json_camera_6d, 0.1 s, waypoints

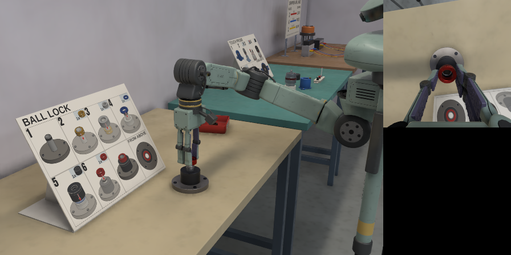R -4 82 1206, 0 95 32, -59 26 -77, 38. Base. Camera 1423, 0 -95 -32
{"arm": {"position": [-0.004, 0.082, 1.206], "rotation": [0.811, 0.189, -0.554, -0.585, 0.259, -0.768], "gripper": 0.038}, "base": [0.000, 0.000, 0.000]}

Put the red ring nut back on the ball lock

{"arm": {"position": [-0.004, 0.081, 1.206], "rotation": [0.817, 0.188, -0.545, -0.577, 0.262, -0.774], "gripper": 0.030}, "base": [-0.001, 0.000, 0.000]}
